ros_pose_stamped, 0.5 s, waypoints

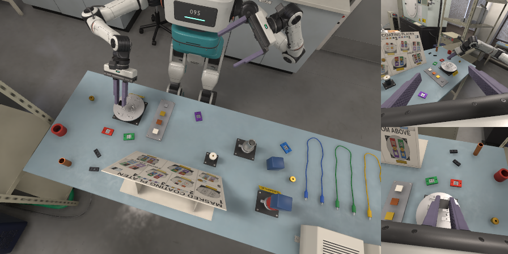R 595 -243 122, 57 -4 -82, -7 -100 0, 24. L 368 183 340, 53 -77 -35, -70 -64 33, 128. Base. Camera 982 147 910, -40 -5 -92, -23 97 4
right_pose: {position: {x: 0.5955, y: -0.2429, z: 0.1218}, orientation: {x: 0.954, y: -0.032, z: 0.298, w: 0.010}}
right_gripper: {position: 0.0237}
left_pose: {position: {x: 0.3677, y: 0.1832, z: 0.3395}, orientation: {x: 0.785, y: -0.245, z: 0.449, w: 0.349}}
left_gripper: {position: 0.1280}
base: {forward: 0.0000, left: 0.0000, turn_left: 0.000}

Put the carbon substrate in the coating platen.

right_pose: {position: {x: 0.6052, y: -0.2611, z: 0.0708}, orientation: {x: 0.953, y: -0.033, z: 0.300, w: 0.013}}
right_gripper: {position: 0.0000}
left_pose: {position: {x: 0.3677, y: 0.1833, z: 0.3393}, orientation: {x: 0.785, y: -0.245, z: 0.449, w: 0.349}}
base: {forward: 0.0002, left: 0.0000, turn_left: 0.000}
